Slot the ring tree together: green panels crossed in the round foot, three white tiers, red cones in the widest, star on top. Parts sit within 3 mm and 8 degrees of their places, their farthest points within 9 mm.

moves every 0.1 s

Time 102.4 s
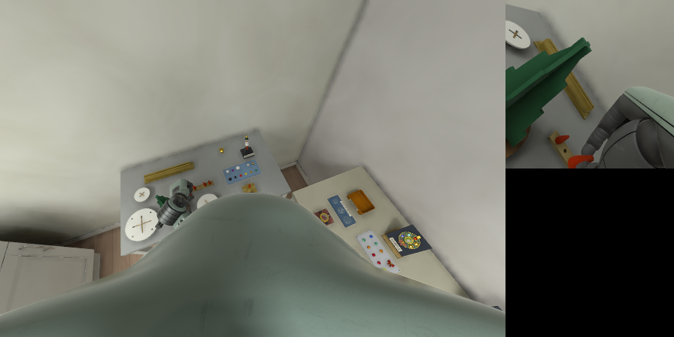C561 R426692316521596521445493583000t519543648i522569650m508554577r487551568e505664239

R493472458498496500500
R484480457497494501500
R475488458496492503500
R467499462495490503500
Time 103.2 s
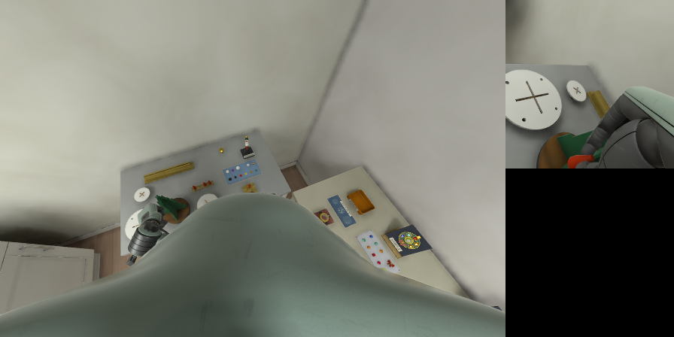C561 R400692286508598516425495566000t519543648i522569650m508554577r487551568e501664241

R455522486495489504500
R453521493496489505500
R451519499496488505500
R451517507496489505500
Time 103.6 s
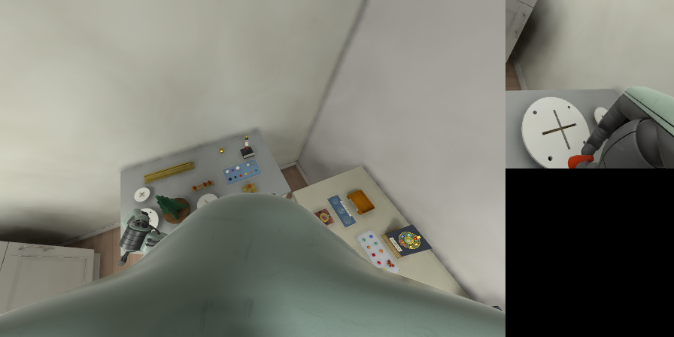C561 R379701283501599510415495553000t519543648i522569650m508554577r487551568e490663244

R451515513496490505500
R453513519496490505500
R454511523496491505500
R456510525497492504500
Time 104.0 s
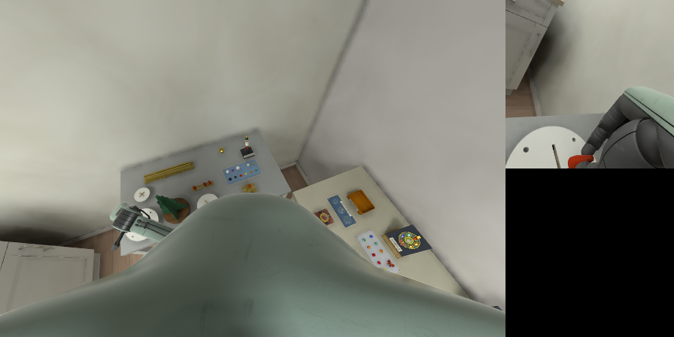C561 R358706291494600504409493541000t519543648i522569650m508554577r487551568e474660251

R459510524497492504500
R466512519498493504500
R476514514499496503500
R488516508
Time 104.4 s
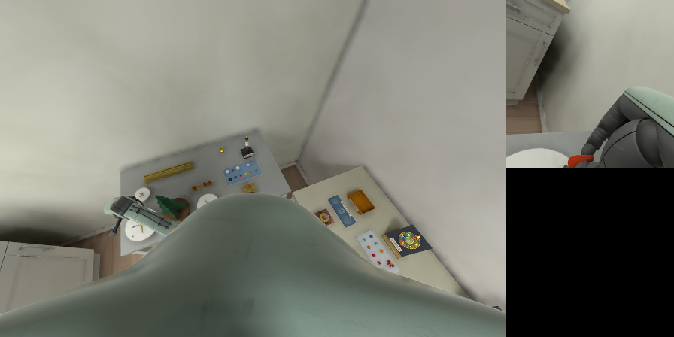C561 R345712298491600501406491533000t519543648i522569650m508554577r487551568e461653258

R495515503
R499509500500500501500
R500502500
hold
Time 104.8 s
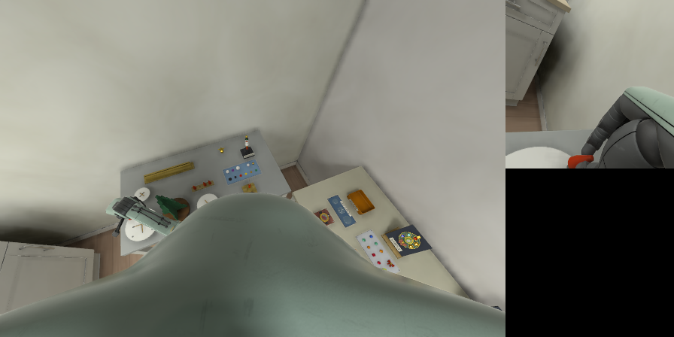C561 R345716298490600500406491533000t519543648i522569650m508554577r487551568e459652259

hold
R500501501
R500503501501500501500
R500504500
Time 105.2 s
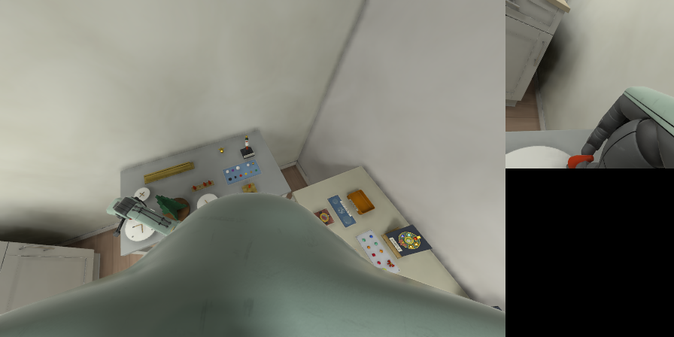C561 R345716299490599501406490533000t519543648i522569650m508554577r487551568e459653259

R500505500
R500503501
R501501502
R501500502
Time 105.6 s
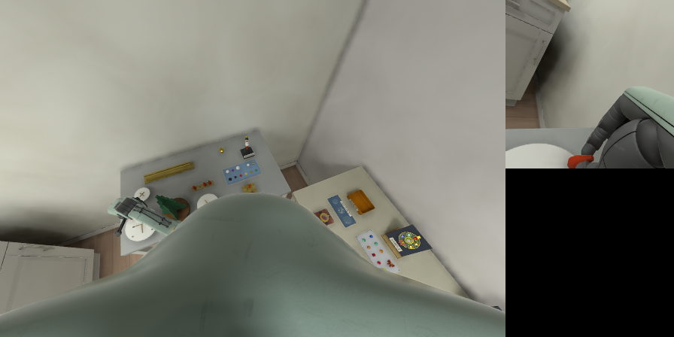C561 R345718299489599501406490533000t519543648i522569650m508554577r487551568e459653259

R501500501501500499500
R499500498506500498500
R498500495512500496500
R498500493515500495500t502508498m500501499r500501499
